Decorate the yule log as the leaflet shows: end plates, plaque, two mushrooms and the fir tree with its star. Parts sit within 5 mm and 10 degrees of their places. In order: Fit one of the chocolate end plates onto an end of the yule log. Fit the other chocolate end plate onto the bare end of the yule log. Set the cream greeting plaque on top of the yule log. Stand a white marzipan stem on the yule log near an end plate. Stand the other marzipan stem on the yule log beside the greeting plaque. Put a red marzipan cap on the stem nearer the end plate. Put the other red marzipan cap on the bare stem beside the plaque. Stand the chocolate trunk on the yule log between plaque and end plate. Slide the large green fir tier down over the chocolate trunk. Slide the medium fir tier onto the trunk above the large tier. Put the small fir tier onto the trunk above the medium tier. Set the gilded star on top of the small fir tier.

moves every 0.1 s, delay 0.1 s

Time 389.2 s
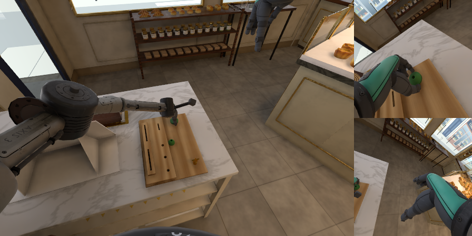C548 R555548371500600500510500599096t515488623i521606624m504606625r487607622l472604602e602529283 L496652387517599504524500403024t515481625i515428626m506456574r490460566l479461560e445559308

Lt500497499i500504499m500500499r500500499l500500499
Lt500496499m500500497r500500497l500500498
L500499499t500494499i500506499l500500497
L500490499m500500497r500500497
L499478500m500500497r500499498l501499498
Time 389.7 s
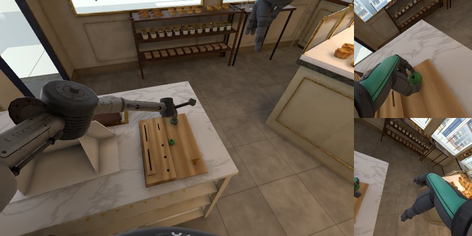C548 R555548371500600500510500599096t515488623i521606624m504606625r487607622l472604602e602529283 L496652387517599504524500403023t515480624i515428625m506456571r490460563l479461557e444558308

L495463500
L490455500
L482451501i501505499r500499499l500500499
L475452502499500500500e469468501
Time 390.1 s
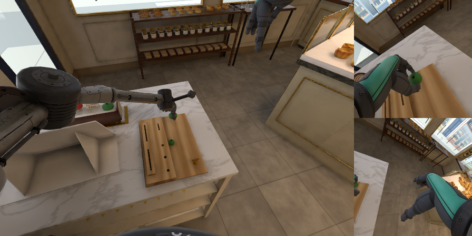C548 R555548371500600500510500599096t515488623i521606624m504606625r487607622l472604602e602529283 L494637387517599504524500403023t515480624i515429626m506456569r490459562l479460556e434548310

L466456503499499500500
L460462503
L455468504
L452473505
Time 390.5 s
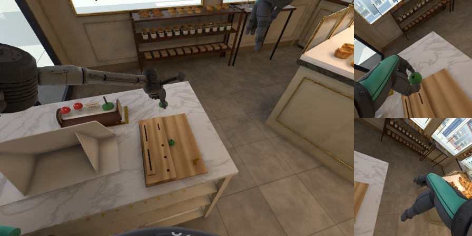C548 R555548371500600500510500599096t515488623i521606624m504606625r487607622l472604602e602529283 L480620388517599504525500403023t515480624i515429625m506456569r491459561l479460555e419538307

L449479505e467485485
L447483505
L447487505
L446490505
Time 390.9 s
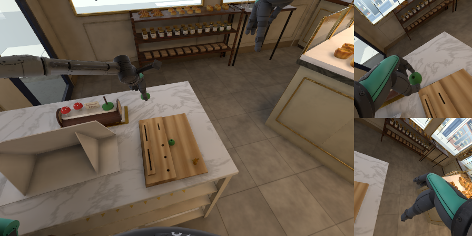C548 R555548371500600500510500599096t515488623i521606624m504606625r487607622l472604602e602528283 L459612390517599504524500403023t515480624i515429625m506456569r491459561l479460555e406534300

L445493506500499501500
L445494506e480498485
L445497505e483498486
L445499506e485502487
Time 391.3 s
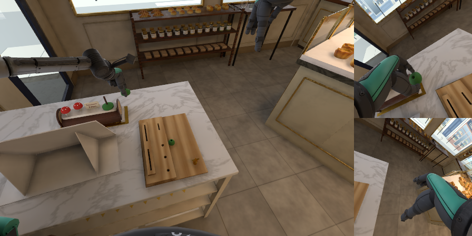C548 R555548371500600500510500599096t515488623i521606624m504606625r487607622l472604602e602528283 L437609392516599505525501403023t515480624i515429625m506456569r491459561l479460555e398533294

L447504506e489504490
L452511505
L467516503
L483518502
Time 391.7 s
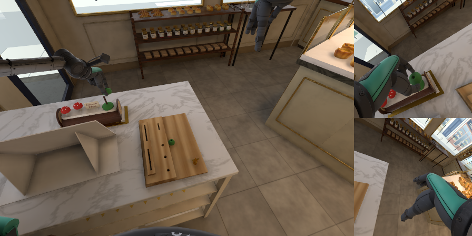C548 R555548371500600500510500599096t515488623i521606624m504606625r487607622l472604602e602528283 L417612394516599505525500403023t515480624i515429625m506456569r491459561l479460555e395536291

L495513500
hold
hold
hold
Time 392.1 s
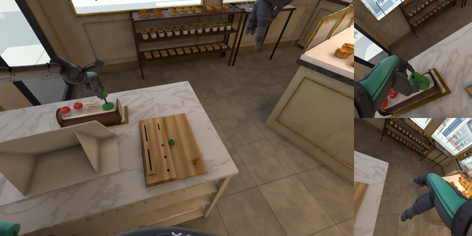C548 R555548371500600500510500599096t515488623i521606624m504606625r487607622l472604602e602528283 L414616395516599505525501403023t515480624i515429625m506456569r491459561l479460555e395537291

hold
hold
L501500500
L502501501
L502501500501500500500
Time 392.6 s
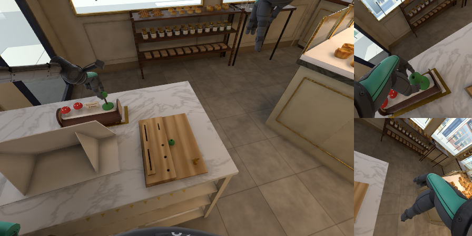C548 R555548371500600500510500599096t515488623i521606624m504606625r487607622l472604602e602528283 L414616395516599505525501403023t515480624i515429625m506456569r491459561l479460555e395537291

L501500500
hold
L500500500
L500501500
L501502500
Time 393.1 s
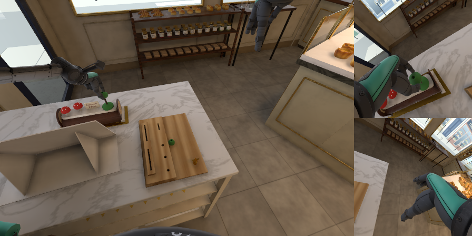C548 R555548371500600500510500599096t515488623i521606624m504606625r487607622l472604602e602528283 L414616395516599506525502403023t515480624i515429625m506456569r491459561l479460555e395538291

L501502500
L500503500
L499503499
L500503499
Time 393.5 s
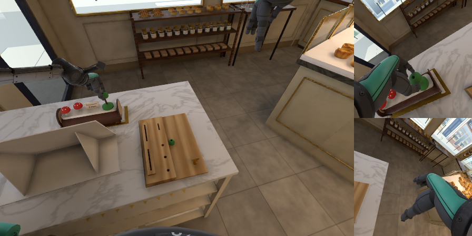C548 R555548371500600500510500599096t515488623i521606624m504606625r487607622l472604602e602528283 L415618395516599506525501403023t515480624i515429625m506456569r491459561l479460555e395538292

L500503500
L500503500
hold
hold
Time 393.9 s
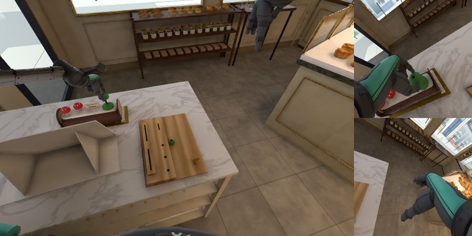C548 R555548371500600500510500599096t515488623i521606624m504606625r487607622l472604602e602528283 L415619395516599506525501403023t515480624i515429625m506456569r491459561l479460555e396539292

L500500500
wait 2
L500506499
L500512499
L500517499
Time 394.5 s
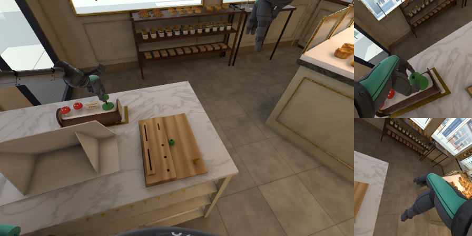C548 R555548371500600500510500599096t515488623i521606624m504606625r487607622l472604602e602528283 L414621395516599506525501403023t515480624i515429625m506456569r491459561l479460555e396540292

L500516500
L500514500
L500511500
L500507500
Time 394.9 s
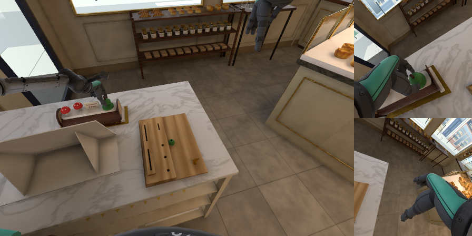C548 R555548371500600500510500599096t515488623i521606624m504606625r487607622l472604602e602528283 L414627395516599506525501403023t515480624i515429625m506456569r491459561l479460555e398543293

L500505500
hold
L500500500
hold
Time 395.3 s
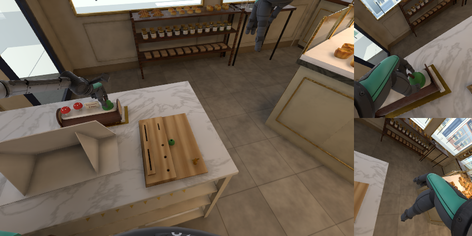C548 R555548371500600500510500599096t515488623i521606624m504606625r487607622l472604602e602528283 L414629395516599506525501403023t515480624i515429625m506456569r491459561l479460555e398543294

hold
Lt500497500i500503500
Lt501500500i500501500
Lt500501500i500499500
Lt500502500i500498500
Lt500502500i500497500
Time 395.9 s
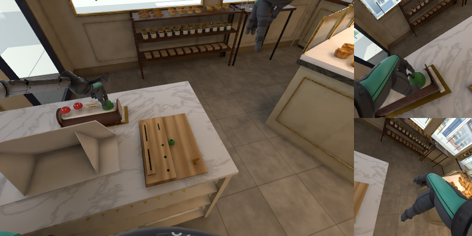C548 R555548371500600500510500599096t515488623i521606624m504606625r487607622l472604602e602528283 L414629395516599506525501403025t515481625i515427626m506456569r491459561l479460555e398543294

Lt500503500i500497500
Lt500505500i500494500m500500502r500500502l500500502
Lt500504500m500500504r500501503l500501502
Lt500502500m500500504l500501503
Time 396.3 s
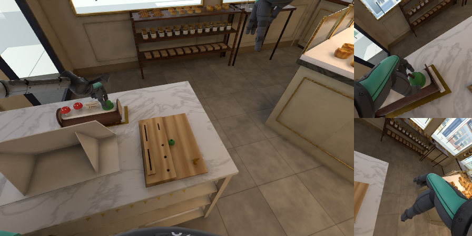C548 R555548371500600500510500599096t515488623i521606624m504606625r487607622l472604602e602528283 L414629395516599506525501403031t515485625i515423626m506456570r491459562l479460556e398543294

Lm500500503r500501503l500500502
Lm500500502l500500502
hold
L500494500
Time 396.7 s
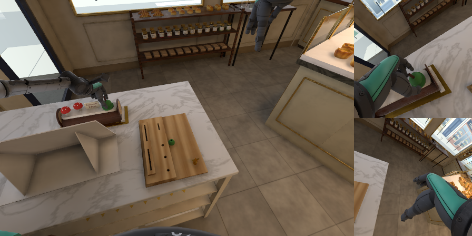C548 R555548371500600500510500599096t515488623i521606624m504606625r487607622l472604602e602528283 L414629395516599506525501403033t515486625i515421626m506456574r491460566l478461559e398543294

L500483500e496489498
L501470499t500499500i500501500
L504459497t500495499i500505499m500500499r499500499l501500499
L515460491499500500500t500498500i500502500m500500501r499500500l500500501
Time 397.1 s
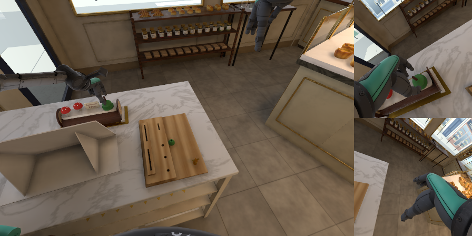C548 R555548371500600500510500599096t515488623i521606624m504606625r487607622l472604602e602528283 L415619394515599506525502403031t515485624i515422625m506456574r490460566l479461559e395538291

L531470484499500501500t500498500i500502500m500500501
L544484477499500502500t500496500i500504500m500500498r500500499l500500499e496487497
L549493475499500502500t500499500i500501500m500500499r500500501l501500500
L550499474499500502500t500496500i500505500m500500498r500500499l501500499
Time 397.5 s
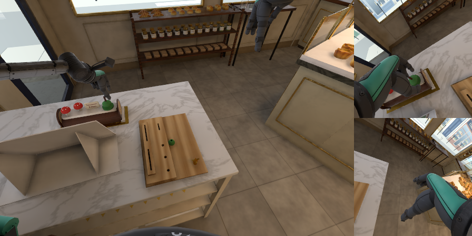C548 R555548371500600500510500599096t515488623i521606624m504606625r487607622l472604602e602529283 L430610387513599505526502403025t515481624i515426625m506456573r490460565l479461559e393533289

L550502474498500502500t500501500i500499500m500500502r500500501l500500501
L550503474498500502500e510498510
L550504474499500502500t500501500e514497513
L550506474499501502500e517499515
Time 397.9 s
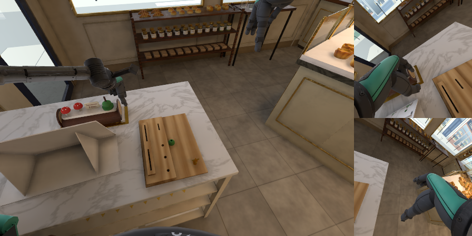C548 R555548371500600500510500599096t515488623i521606624m504606625r487607622l472604602e602529283 L450611376510599503526501403026t515482624i515425625m506457574r490460566l478461560e396532293

L549509474499501502500e519501516
L548512475499500502500
L547514476499500502500
L547518476499500502500
